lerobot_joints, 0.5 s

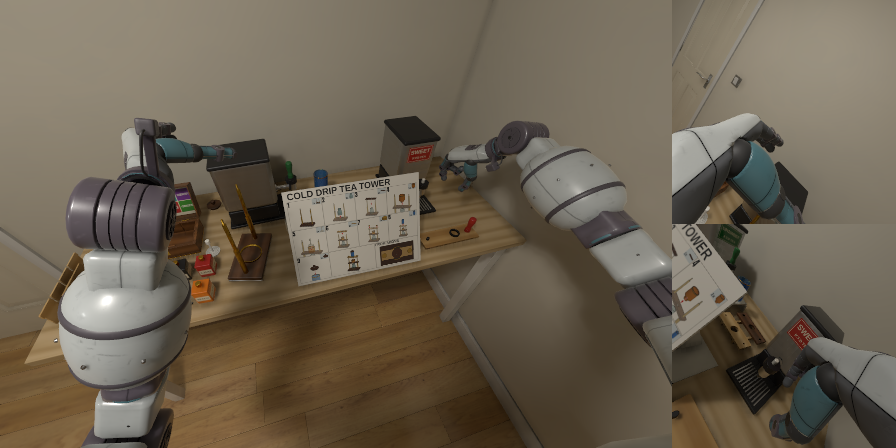R joints 58 50 -27 78 67 -62 -28, 824 -480 187, 12 -9 -99, 85 53 5, 30, tips 21 23 153, 22 93 155, 9 54 92. L joints 34 18 -8 144 -10 -86 95, 640 218 471, 85 -40 -33, -46 -88 -12, 119, tips 21 13 152, 30 -130 154, 6 -130 154. Torso joints 524. Base. Camera 161 -9 719, 68 -7 -73, -10 -100 0
{"right_j1.pos": 57.5, "right_j2.pos": 49.6, "right_j3.pos": -27.5, "right_j4.pos": 77.5, "right_j5.pos": 66.6, "right_j6.pos": -62.5, "right_j7.pos": -28.3, "right_grip.pos": 25, "right_thumb_x.pos": 20.9, "right_thumb_y.pos": 22.7, "right_thumb_z.pos": 153.0, "right_index_x.pos": 21.6, "right_index_y.pos": 92.9, "right_index_z.pos": 154.7, "right_middle_x.pos": 8.5, "right_middle_y.pos": 53.7, "right_middle_z.pos": 92.4, "left_j1.pos": 34.4, "left_j2.pos": 17.6, "left_j3.pos": -7.9, "left_j4.pos": 143.6, "left_j5.pos": -9.7, "left_j6.pos": -85.9, "left_j7.pos": 95.2, "left_grip.pos": 100, "left_thumb_x.pos": 21.3, "left_thumb_y.pos": 13.5, "left_thumb_z.pos": 151.9, "left_index_x.pos": 29.9, "left_index_y.pos": -129.6, "left_index_z.pos": 153.6, "left_middle_x.pos": 5.8, "left_middle_y.pos": -130.1, "left_middle_z.pos": 154.5, "t1.pos": 523.8, "forward.pos": 0.0, "left.pos": 0.0, "turn_left.pos": 0.0}

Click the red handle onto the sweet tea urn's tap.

{"right_j1.pos": 43.6, "right_j2.pos": 57.7, "right_j3.pos": -21.1, "right_j4.pos": 80.0, "right_j5.pos": 81.8, "right_j6.pos": -55.0, "right_j7.pos": -58.3, "right_grip.pos": 25, "right_thumb_x.pos": 21.0, "right_thumb_y.pos": 22.6, "right_thumb_z.pos": 153.0, "right_index_x.pos": 21.5, "right_index_y.pos": 93.0, "right_index_z.pos": 154.7, "right_middle_x.pos": 8.5, "right_middle_y.pos": 54.0, "right_middle_z.pos": 92.2, "left_j1.pos": 34.5, "left_j2.pos": 17.6, "left_j3.pos": -7.9, "left_j4.pos": 143.5, "left_j5.pos": -9.8, "left_j6.pos": -85.9, "left_j7.pos": 95.2, "left_grip.pos": 100, "left_thumb_x.pos": 21.3, "left_thumb_y.pos": 13.5, "left_thumb_z.pos": 151.9, "left_index_x.pos": 29.9, "left_index_y.pos": -129.6, "left_index_z.pos": 153.6, "left_middle_x.pos": 5.8, "left_middle_y.pos": -130.1, "left_middle_z.pos": 154.5, "t1.pos": 523.7, "forward.pos": 0.1, "left.pos": 0.1, "turn_left.pos": 0.0}
